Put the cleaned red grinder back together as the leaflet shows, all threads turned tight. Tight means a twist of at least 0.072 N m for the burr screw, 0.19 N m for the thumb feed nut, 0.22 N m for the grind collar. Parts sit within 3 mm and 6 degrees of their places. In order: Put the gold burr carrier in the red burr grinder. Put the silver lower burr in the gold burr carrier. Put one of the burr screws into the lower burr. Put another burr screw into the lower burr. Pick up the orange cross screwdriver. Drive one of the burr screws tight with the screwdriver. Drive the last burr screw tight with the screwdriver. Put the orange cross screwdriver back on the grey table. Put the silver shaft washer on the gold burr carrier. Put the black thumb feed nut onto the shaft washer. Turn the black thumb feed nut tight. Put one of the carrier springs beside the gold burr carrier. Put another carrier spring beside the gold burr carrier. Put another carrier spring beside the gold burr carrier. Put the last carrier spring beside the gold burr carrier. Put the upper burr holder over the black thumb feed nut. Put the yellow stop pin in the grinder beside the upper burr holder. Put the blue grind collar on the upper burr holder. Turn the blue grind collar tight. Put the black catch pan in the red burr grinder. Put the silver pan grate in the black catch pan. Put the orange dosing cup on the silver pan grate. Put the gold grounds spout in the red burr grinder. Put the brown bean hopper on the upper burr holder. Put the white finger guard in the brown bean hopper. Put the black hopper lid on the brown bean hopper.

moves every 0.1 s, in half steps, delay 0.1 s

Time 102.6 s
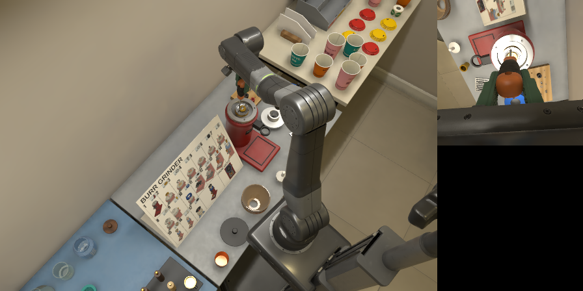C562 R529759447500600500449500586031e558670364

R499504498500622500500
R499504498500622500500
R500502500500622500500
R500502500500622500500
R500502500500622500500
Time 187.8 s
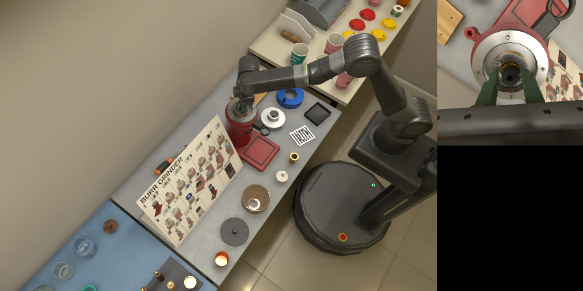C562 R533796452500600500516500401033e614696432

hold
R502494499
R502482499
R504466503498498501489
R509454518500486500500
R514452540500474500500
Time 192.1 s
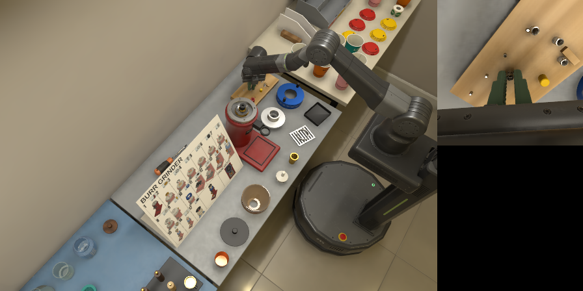C562 R552855522500600500599500514010e602733476

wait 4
R501500497
hold
hold
hold
R502478499
R503452496500498500500
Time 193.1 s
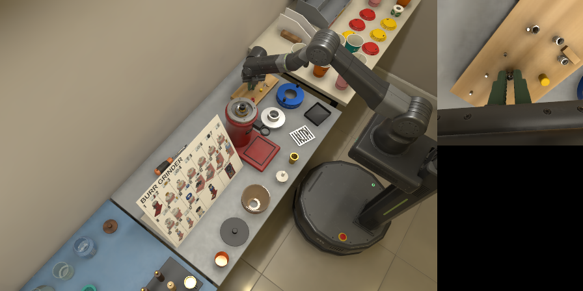C562 R552854521500600500599500514010e602732476

R501420484500492500500
R499400464500488500500
R496390446500484500500
R497392429500482500500
R495396417500480500500
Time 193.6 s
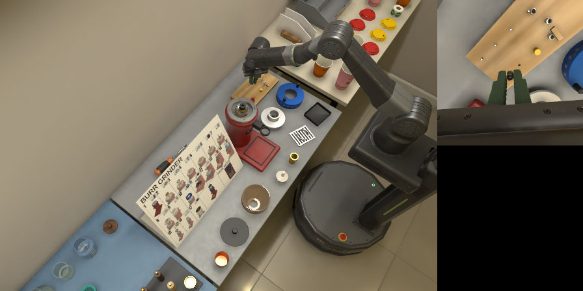C562 R551826508499600500596501527010e609713466

R494398411500478500500
R495402408499478498500
R495406405499478498500
R496410403500478500500
R496414398500480500500
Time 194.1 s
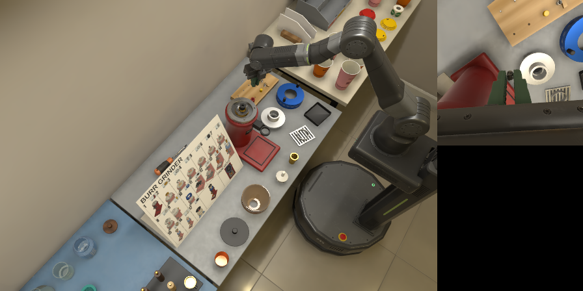C562 R549801483499600501589500546010e618694449

R493420393498480501500
R494432390497480499500
R493458393499480498500
R494486402500484500500
R498514436500490500500
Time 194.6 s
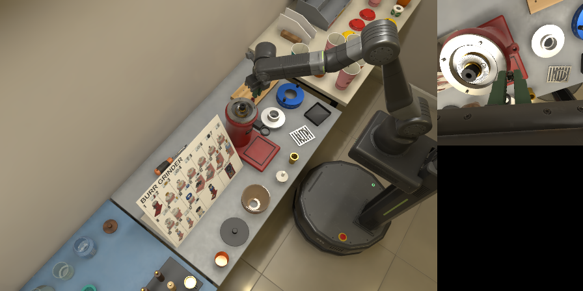C562 R547790455499600501580500560010e625686434

R501528472498494501500
R503524496
hold
R503498501500500500500
hold
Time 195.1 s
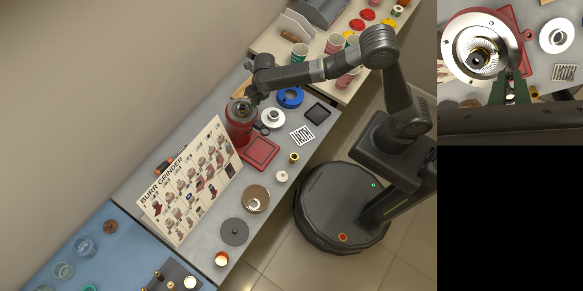C562 R546794454499600500579500562010e623687432

hold
R503504501
R503508501
R503510501
R503508501
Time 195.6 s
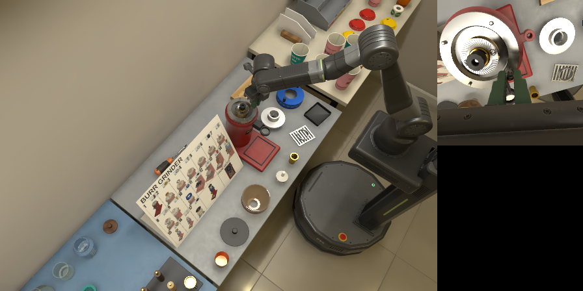C562 R546796454500600500579500562010e622688432

R503508501
R503510501
R503506501
R503504501
hold
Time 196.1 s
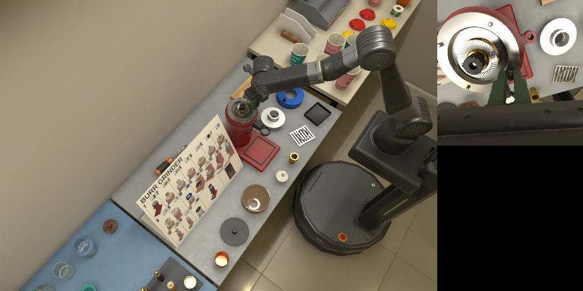C562 R546798454499600500579500562010e621689433

hold
R503500501500500500508
hold
hold
hold
R504490500
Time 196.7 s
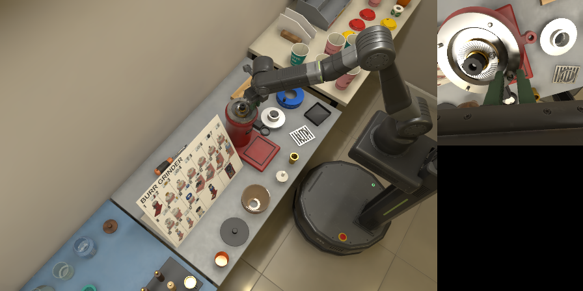C562 R546798454500600500579500562018e621689433

R504474498
R506460511500496500504
R507450530500490500500
R511466564500484500500
R514502596500478500500
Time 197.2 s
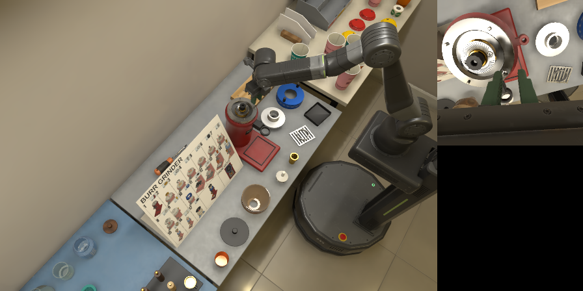C562 R548790463500600500573500568022e625686435

R518536617500474500500
R518556617500472500500
R518566612500472500500
R518572608500472500500
R517576606501470502500
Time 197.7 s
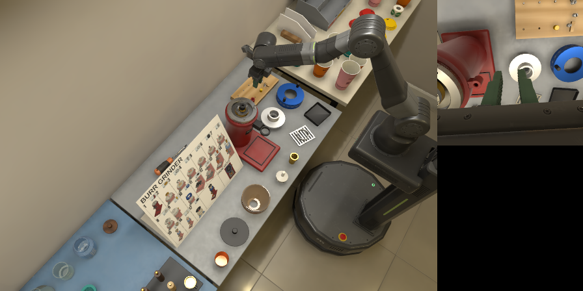C562 R552807494500600499553501585022e618695452

R519578605503470501500
R518580603502472499500
R515582603500472500500
R514584601501472502500
R516584600503472501500
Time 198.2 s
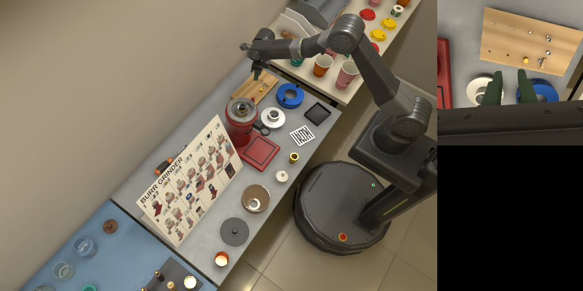C562 R555827519500600499531501595022e611712471

R517582593503474501500
R514580583501478502500
R509568561501484502500
R506552533502490499500
R503532510502494499500
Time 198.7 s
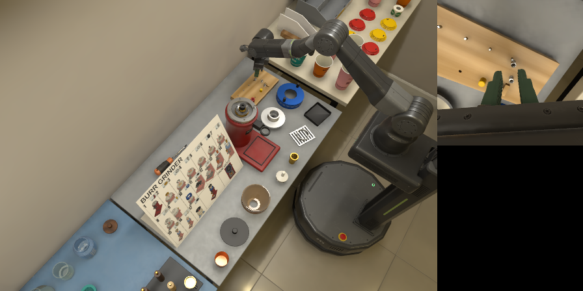C562 R558846538500600500513500599022e608731484

R501514502
hold
hold
hold
R501514497
R501530497
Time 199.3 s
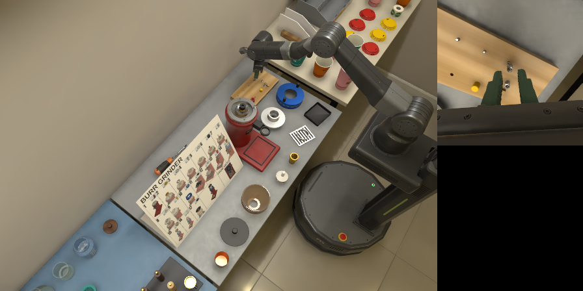C562 R558849538500600500512500599022e608733485

R501536497
R502528499
R502514499
hold
hold
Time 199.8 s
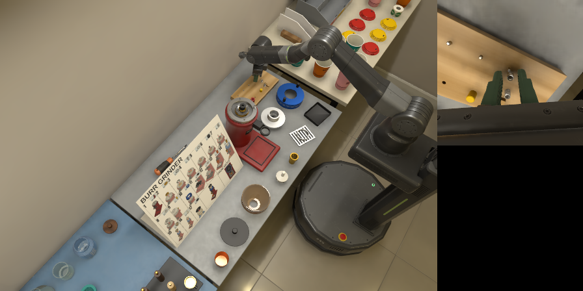C562 R558856538500600500512500599022e606737485

R502498499501500502496
hold
R502498499500500500500
hold
R502498499500500500496
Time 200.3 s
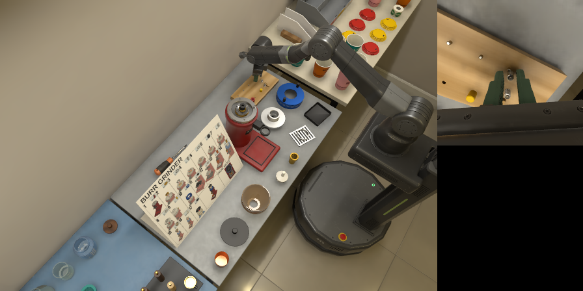C562 R558856538500600500512500599018e606737485

hold
R502498499500500500496
hold
R500498500500500500497
hold
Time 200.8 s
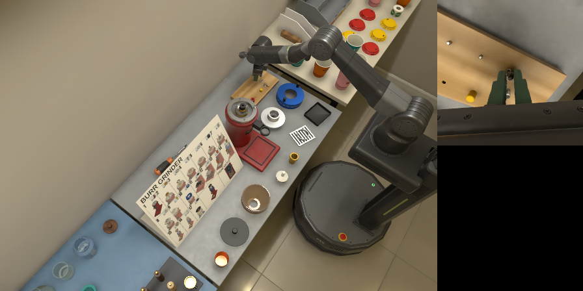C562 R558856538500600500512500599010e606737485

hold
hold
R501478497
R499456494
R493434474500496500500
R486424451500494500500
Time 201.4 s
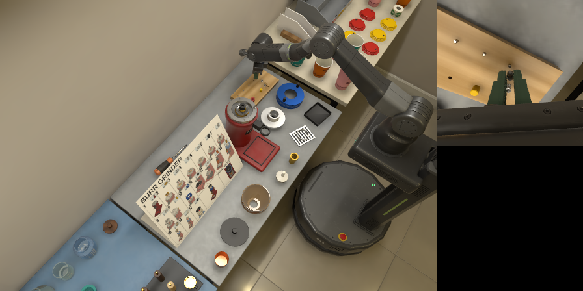C562 R558848536500600500511500599010e608731483

R475414432500492500500
R473410422500492500500
R472410416500492500500
R472410416500492500500
R472412416500490500500
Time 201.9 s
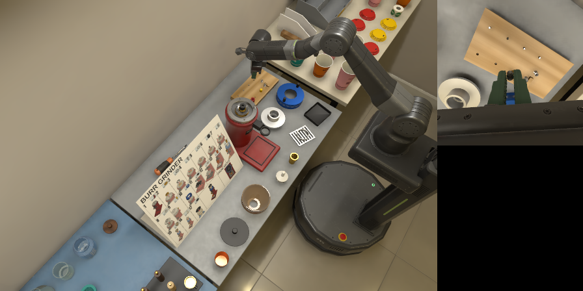C562 R549822513500600501503499600010e610712468

R470412416500490500500
R471414414497490499500
R470414412497490499500
R470418412500492500500
R468422408500492500500
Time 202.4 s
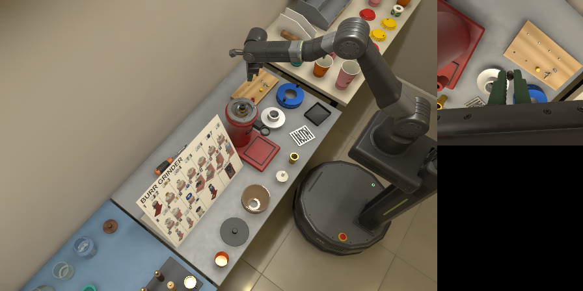C562 R541802493500600501495499600010e614700452

R466428405500490500500
R465438403500490500500
R468464408500492500500
R473492419498494501500
R484518448498496501500
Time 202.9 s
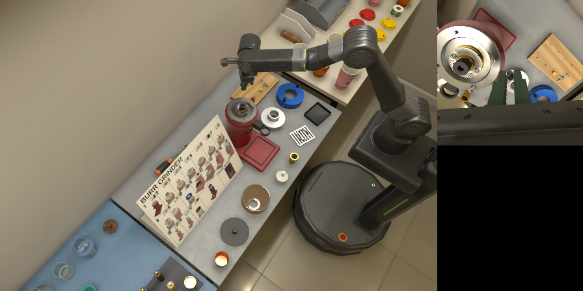C562 R532790466500600501487499599010e614696439

R493528479
R501520497
hold
R504498500
hold
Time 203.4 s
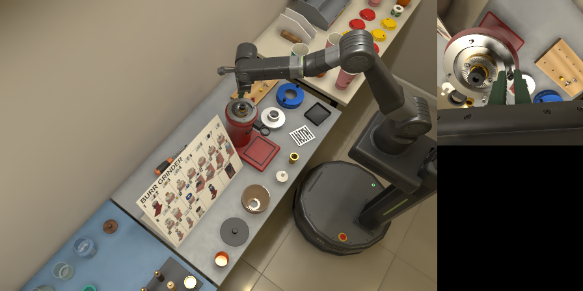C562 R531794465500600500487500599010e612698438

hold
hold
hold
R504498503
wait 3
R504500500
R503504501
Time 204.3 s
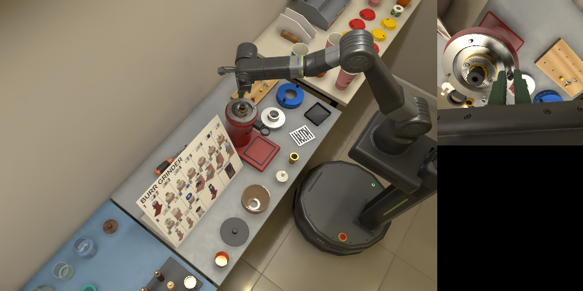C562 R531794465500600500487500599010e612698438

R502508499
R502510499
R503510501
R503510501500498500500
R503508501
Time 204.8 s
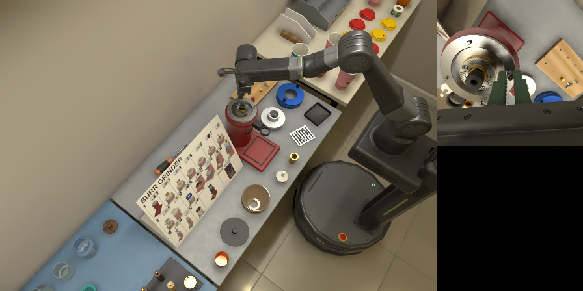C562 R531797465500600500486500599010e611699438

R504506500500500500500
hold
hold
hold
R503500501500500500508
hold
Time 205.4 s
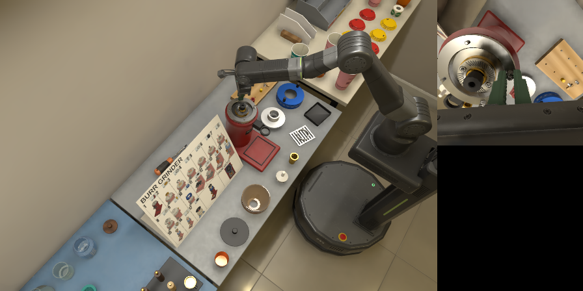C562 R531798465500600500486500599010e611699438

hold
hold
R503488501
R503474501
R507460510500504500504
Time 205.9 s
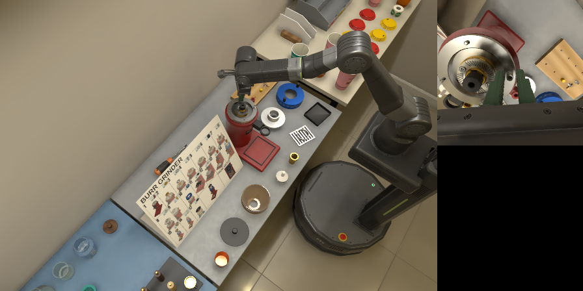C562 R531797465500600500486500599018e612699438

R516454526500510500500
R530468552500516500500
R542502580500522500500
R551538597500526500500
R552558599500528500500
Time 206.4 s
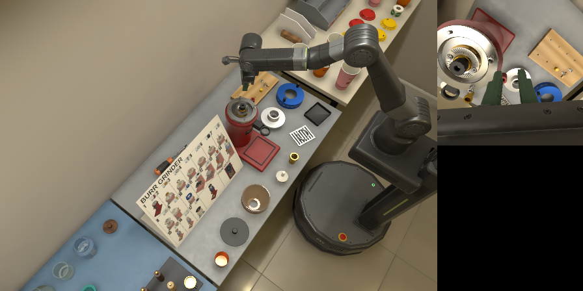C562 R538792479500600500500500600022e616696446

R551568593500528500500
R547574590500528500500
R546576589501530502500
R548578588501530502500
R546580587500530500500
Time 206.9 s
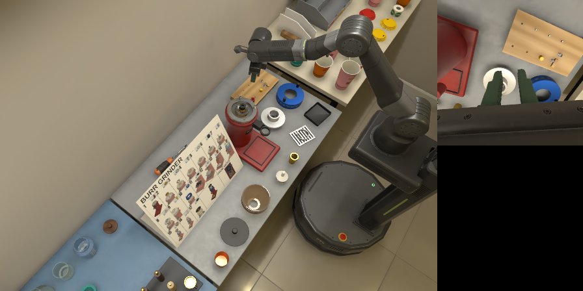C562 R552814506500600500529500596022e614703461

R545582585500528500500
R544582583500528500500
R544582583503528501500
R541582578503526501500
R537578566500522500500
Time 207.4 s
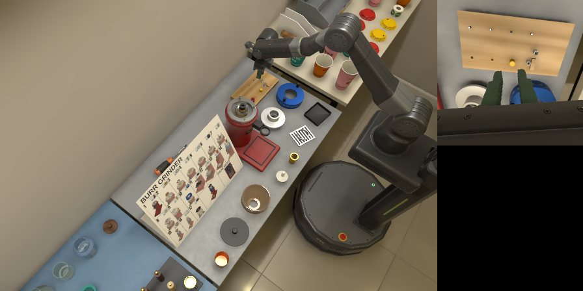C562 R563837528500600500553500585022e612717478

R527564547500516500500
R515550524500510500500
R505530509
R503512501503502501500
R502500499
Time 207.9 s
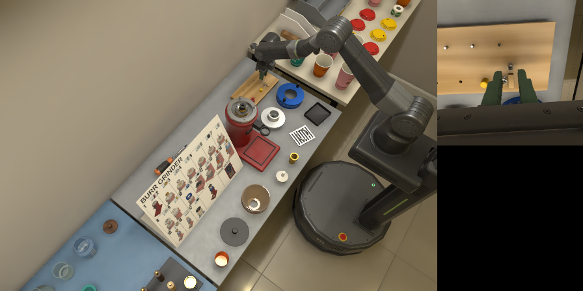C562 R566848535500600500560500580022e611726484

hold
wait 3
R499498498
hold
hold
hold
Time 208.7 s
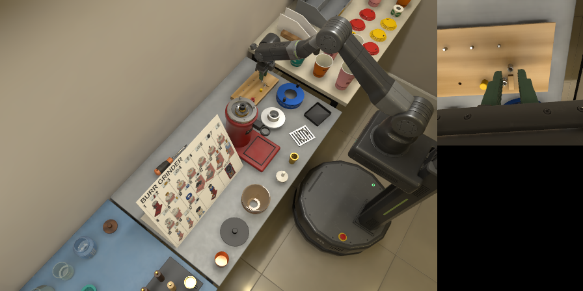C562 R566848535500600500560500580022e611726484

R502516499
R502532499
R502536499
R502526499
R502514499
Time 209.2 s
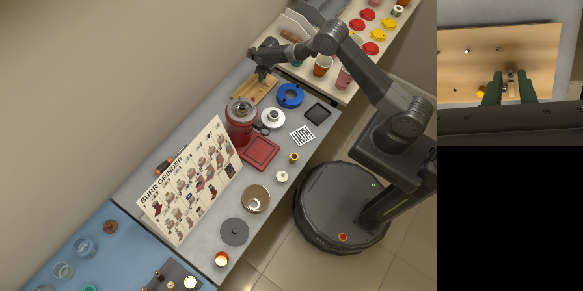C562 R566855535500600500560500580022e609730485

hold
hold
R502498499500500500496
hold
hold
R502498499500500500496
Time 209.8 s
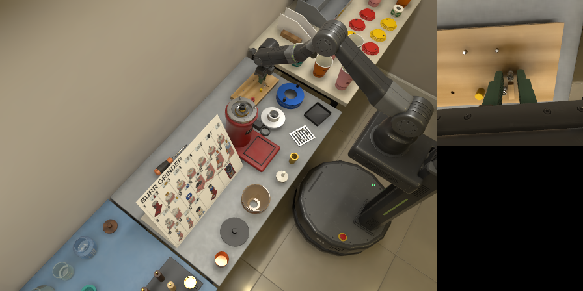C562 R566856535500600500560500580018e609731485

hold
R502498499500500500496
hold
R500498500500500500497
hold
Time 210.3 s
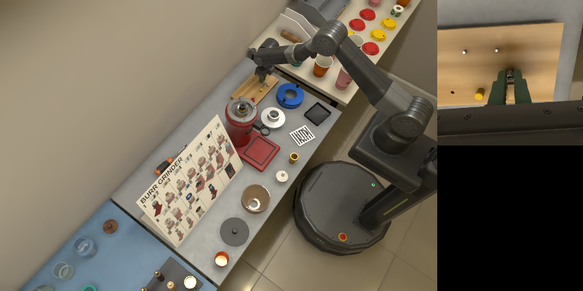C562 R566856535500600500560500580010e609731485

hold
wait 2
R501476497
R500452496
R494422485500496500500
R487404471500490500500
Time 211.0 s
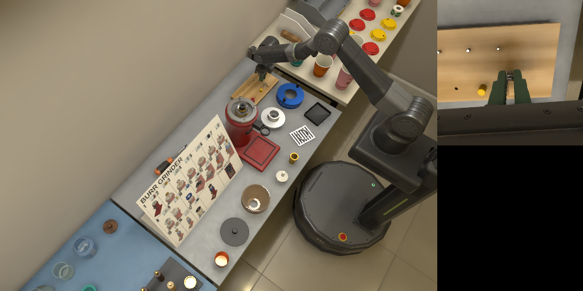C562 R566849535500600500560500580010e611725483

R474394450500486500500
R465398433500486500500
R458404420500486500500
R455410415500484500500
R453414410499484498500
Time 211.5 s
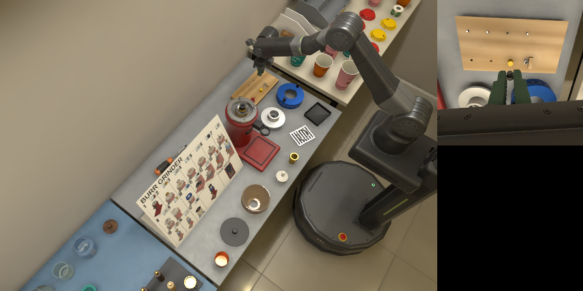C562 R556820516500600501548499588010e614707468

R452418408497484499500
R451422406498484501500
R450426404500482500500
R448430401500482500500
R448434401500484500500
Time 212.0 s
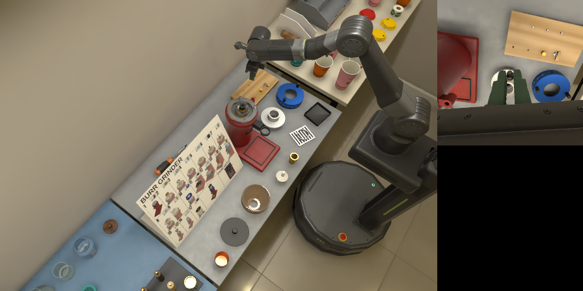C562 R544802494500600501535499594010e615699451

R447440399500484500500
R445446396498484501500
R443454392498484501500
R443468392500484500500
R448494401500486500500
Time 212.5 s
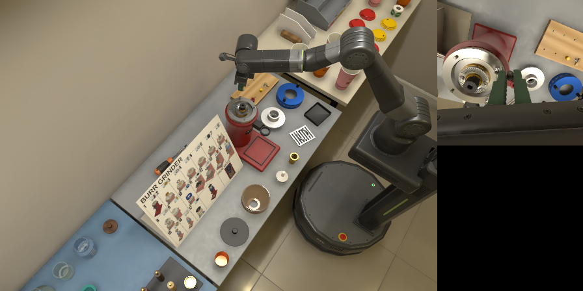C562 R528788465500600501520499598010e611699437

R457518414500488500500
R475532448498490501500
R491534478
R501522497
hold
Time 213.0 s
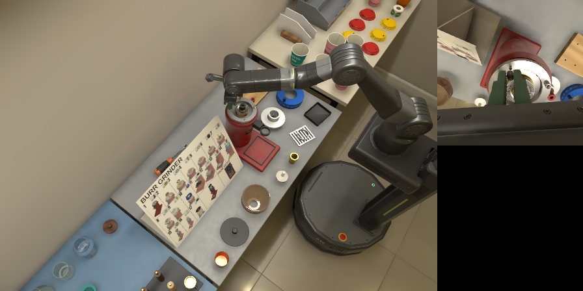C562 R520794450500600500512500599010e606705431

R503498501
hold
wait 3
R505496502
hold
hold
